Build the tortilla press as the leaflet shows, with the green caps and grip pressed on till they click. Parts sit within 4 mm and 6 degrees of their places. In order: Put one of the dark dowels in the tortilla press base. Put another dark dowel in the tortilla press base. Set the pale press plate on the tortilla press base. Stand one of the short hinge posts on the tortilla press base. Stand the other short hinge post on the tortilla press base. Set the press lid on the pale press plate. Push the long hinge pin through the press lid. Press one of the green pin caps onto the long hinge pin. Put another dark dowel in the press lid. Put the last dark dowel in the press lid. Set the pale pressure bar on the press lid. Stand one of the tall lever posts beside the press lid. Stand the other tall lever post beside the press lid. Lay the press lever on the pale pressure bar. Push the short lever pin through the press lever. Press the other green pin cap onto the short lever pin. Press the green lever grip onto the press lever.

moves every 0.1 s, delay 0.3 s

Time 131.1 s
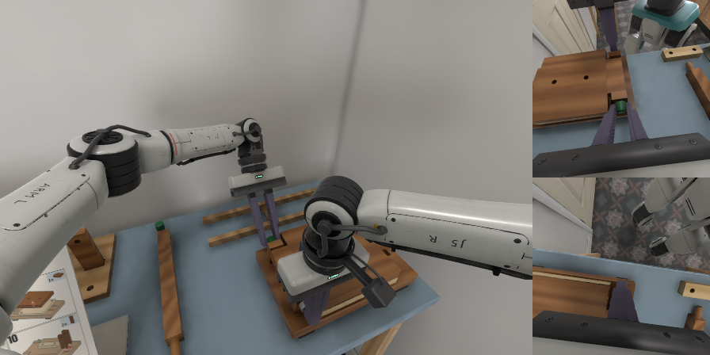C534 R522616306500600500407500462000e583533265 L504614349522582446407500462023e442546329

R497498507 L503500493e497495500
R497498509502500501500 L504500491498501499500e499498500
R496498510503500501500 L505500489
R495497511 L506500487
R495497512
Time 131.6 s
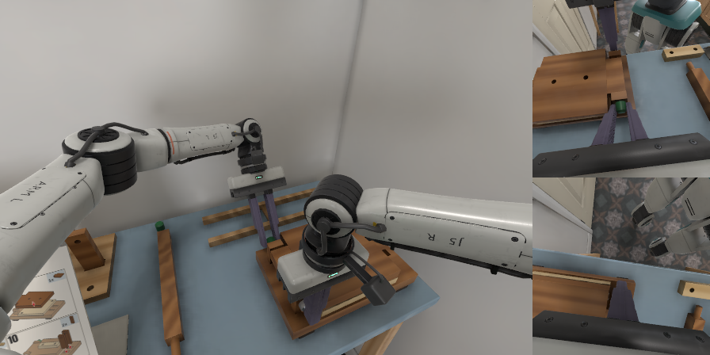C534 R522616306500600499407500462000e583534265 L504615349521583448408500461023e440545329

hold
L506500490
hold
hold
R497498507 L504500493
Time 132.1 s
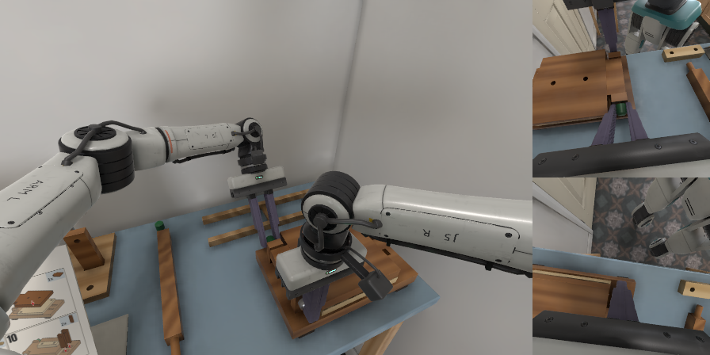C534 R522615307501600499408500462000e582533266 L504614348521583448408500462023e440544329

R498499504503500501500 L503500496497501499500
R500500500502500501500 L501500499498501499500
R502500496501500501500 L500500501499500500500
R503500494
R502500495
hold
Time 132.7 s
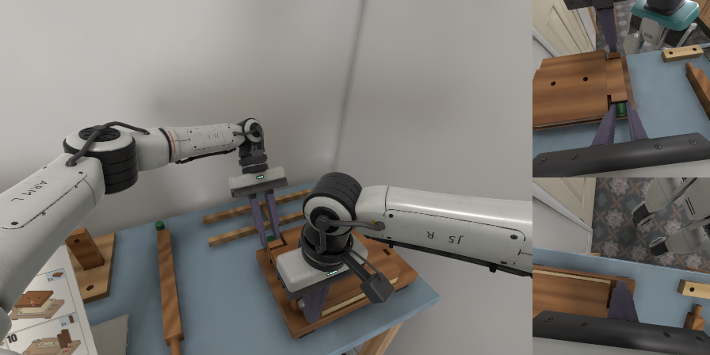C534 R522615306500600500408500462000e583533265 L505614348521582447407500463023e441545329

L499500502500500499510
L500500502500500499507
hold
L499499501
hold
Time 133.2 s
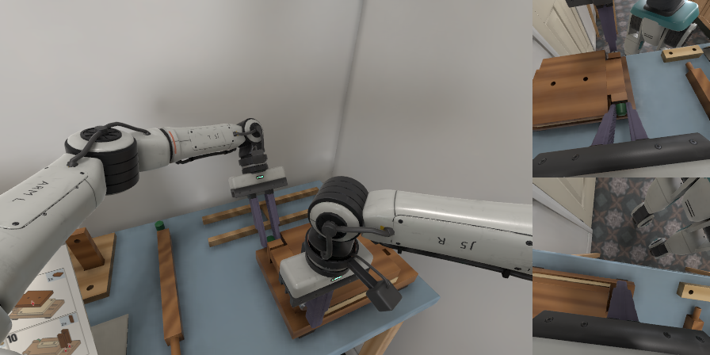C534 R522615305500600500408500462000e585533265 L505614348521582447407500463023e441545329

hold
hold
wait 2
R501490498 L498491506
R504479495500501500500 L495482510501500501500
R516470488500502499500 L495479505502501504500
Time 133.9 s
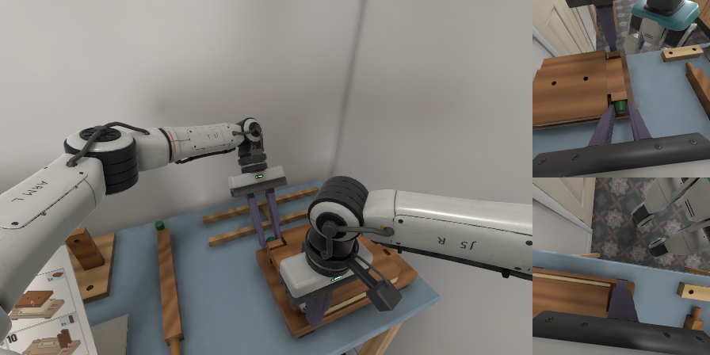C534 R522615305499600500408500462000e585533264 L505614349522582447407500462030e441545329

R527466480500503500500 L495480495502502506500
R536464475500505500500e535477473 L496477481501501505500
R539463472499506500500e537477467 L497475471
R540464470499508500500e535479463 L499480471499499497500
R541466469499512500500 L502488476498499494500
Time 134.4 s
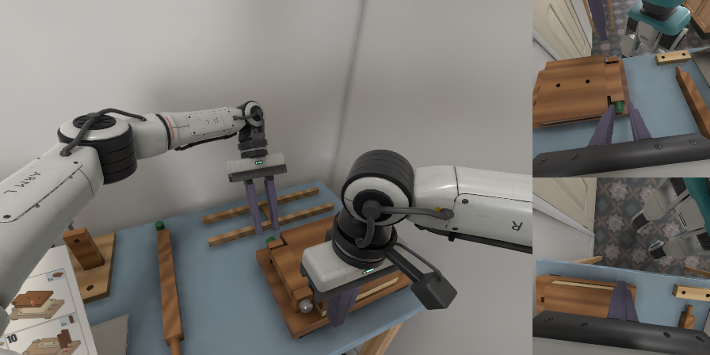C534 R531601298500600501406500465000e592526259 L502605349516584448407495464030e441540329

R543467468499514499500 L503494485498499495500
R543468468499514499500 L502497493
R543468468499513500500 L501499498499500499500
R543468468498513500500e521492450
R542468467498512499500
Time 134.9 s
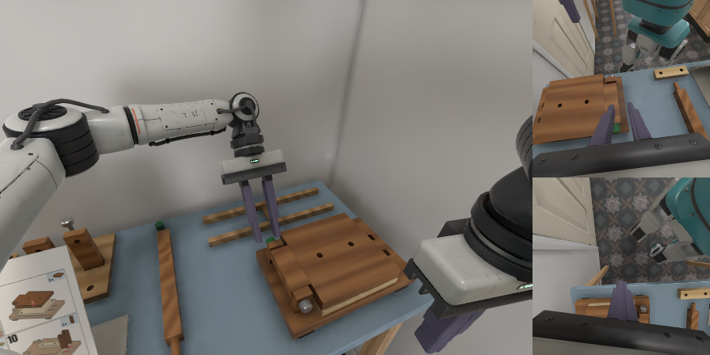C534 R553582282500600501401500485000e612516238 L502597337521583448407500463030e428536327

R541468467499511499500
R541466468499507500500
R540466469
R532471475499499499500e503500469
R523478482499498499500
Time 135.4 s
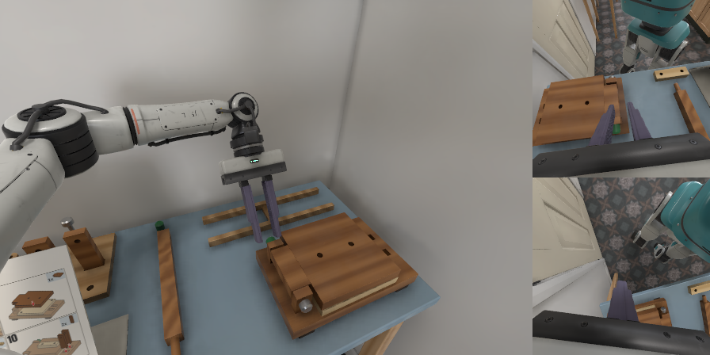C534 R576565264500600501400500507000e623514210 L503597337521582447407500463030e428537327

R514486490499498499500
R507493495
hold
hold
hold
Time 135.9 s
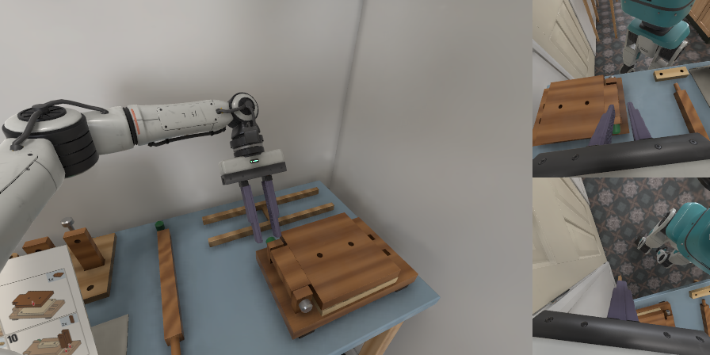C534 R589553254500600501400500505000e625515195 L503597337521582447407500463030e428537327

B500500505
B500500518
L499500500 B500500535
R499500501 L498500500 B500500550
L498500500 B500500559
R500500501 B500500561
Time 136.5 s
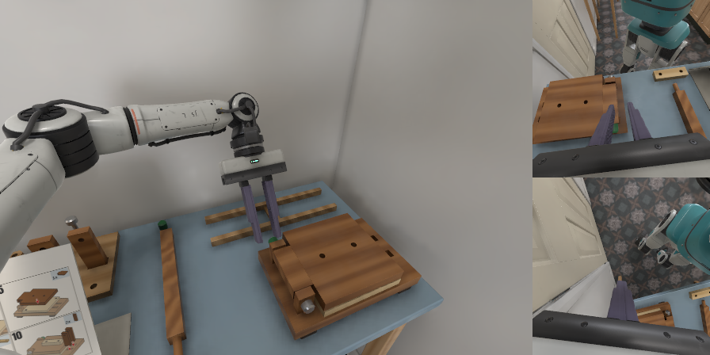C534 R589552253500600500400500505000e625515195 L502597337521582447407500463030e428537327

L500500500 B500500555
R500500500 B500500542
B500500525
R501500499
R501500498 L502500499
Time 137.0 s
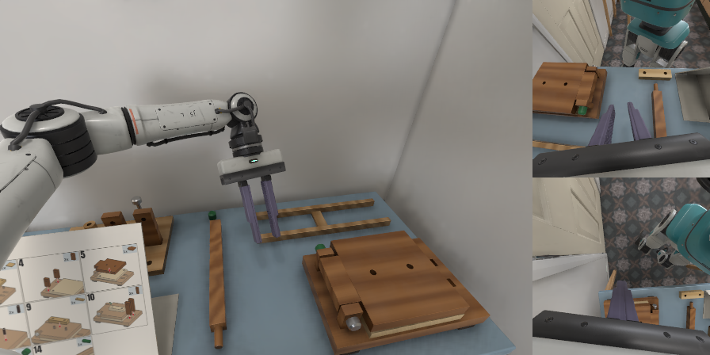C534 R589552254501600500400501505000e625515195 L502597337521582447407500462030e428537327

hold
R500500500
hold
hold
hold
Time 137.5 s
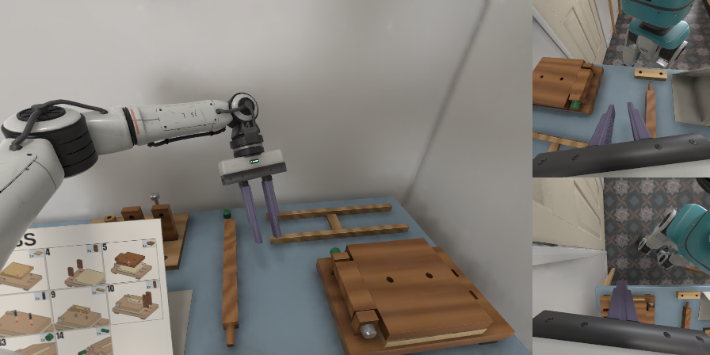C534 R589552253501600500400501505000e625515195 L502597337521582447407500463030e428537327

L482500501501501500500
L463502503503503500500
L447504506505505500500
L439507507507506500500
L435508506508506501500
L434508505508506502500
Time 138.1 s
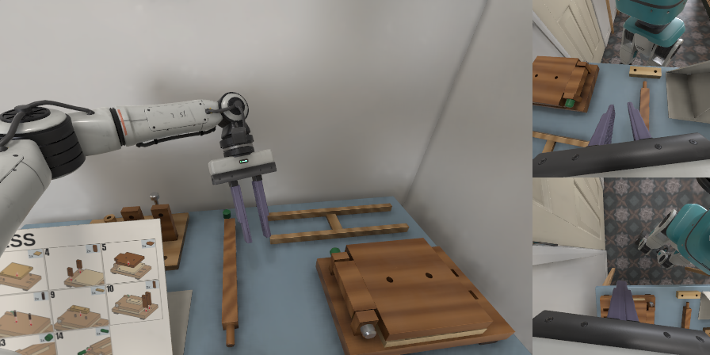C534 R589552253500600500400500505000e625515195 L495597337520583449407501464030e422537326

L435508506508507502500e463498475
L435508506508507502500
L434508504508507502500
L434509503508507503500
L435509503507507503500
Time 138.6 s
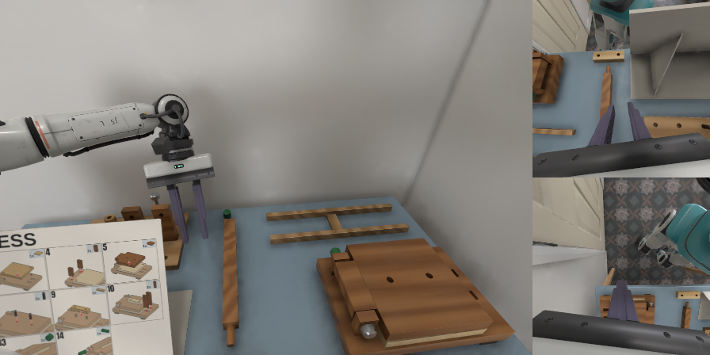C534 R589552253500600500400500505000e625515195 L460602341514590460403504476030e399537314

L435510503507506503500
L436513502506505504500
L440516502505504504500
L456520503502501502500
L474522504499499501500
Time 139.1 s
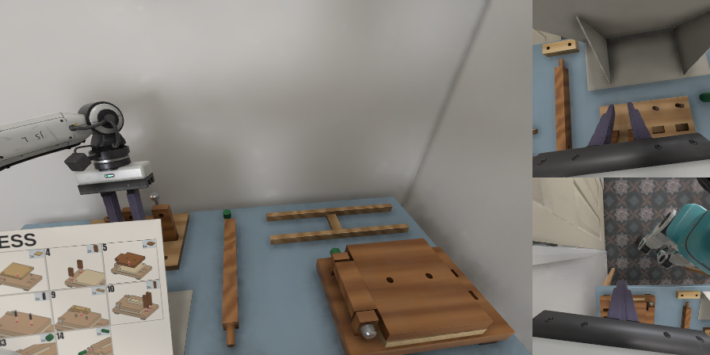C534 R589552253500600500400500505000e625515195 L424607343507596472401503488030e382540297

L488516503498499501500
L496507502499499501500
L499502501
hold
hold
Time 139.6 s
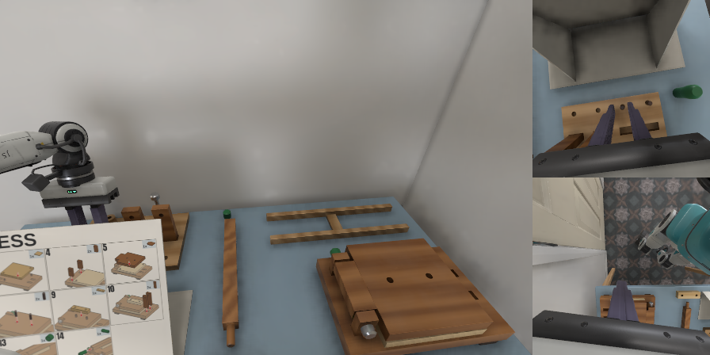C534 R589552253500600500400500505000e625515194 L403616345503597474400501491030e378541291

hold
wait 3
L500506499
L500512499
L500514500
L501511500500499500500
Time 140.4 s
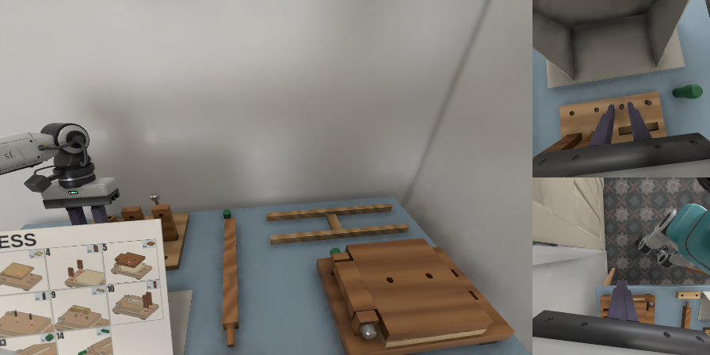C534 R589552253501600500400501505000e625515195 L403617345503597474401500490030e378541292

L501507500
L500504500
hold
hold
L500500500500500500470
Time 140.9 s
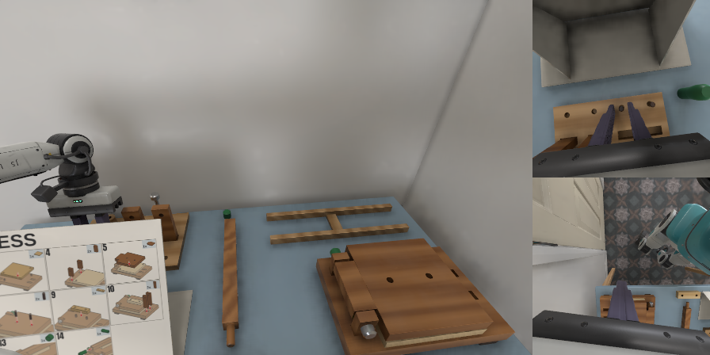C534 R589552253501600500400501505000e625515195 L403623345503597474401500489030e379541292

hold
hold
hold
hold
hold
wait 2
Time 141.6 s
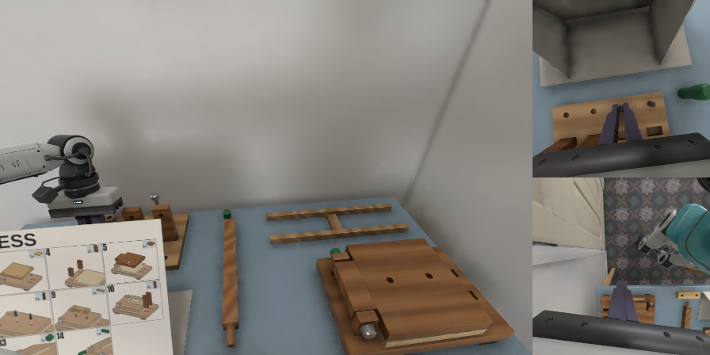C534 R589552253501600500400501505000e625515195 L403623345503597474401500489010e379541292

L500490500
L502480500
L510477498
L520478497
L537479495
L552480493
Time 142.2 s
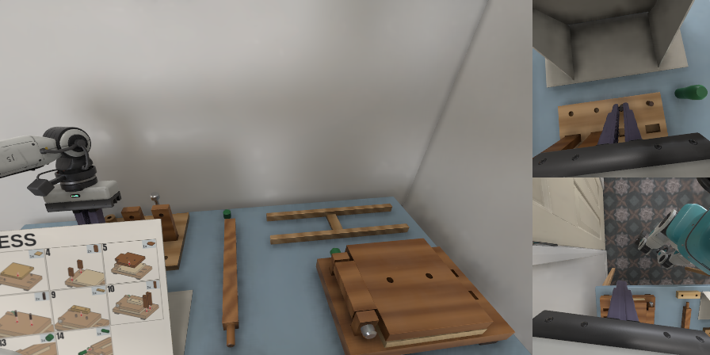C534 R589552253501600500400501505000e625515195 L404618345503597474401500489010e379541292

L559483492
L561486492
Re500501500 L562489491e519493525
L562491491
L562491492
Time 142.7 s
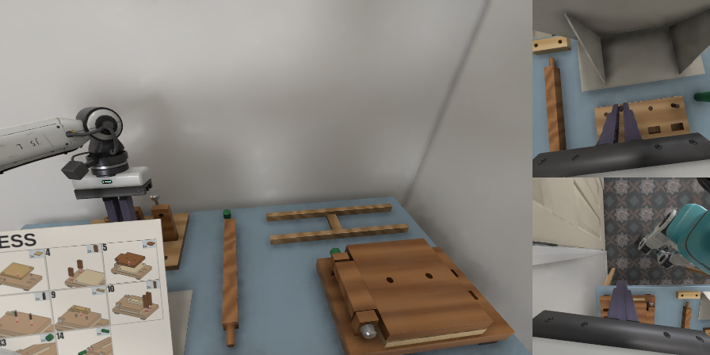C534 R589552253501600500400501505000e625515195 L428607341502597474401499489010e382540296

L563493491
L563494491
L563494491e539492527
L562495491e544492526
L562495492e546493523
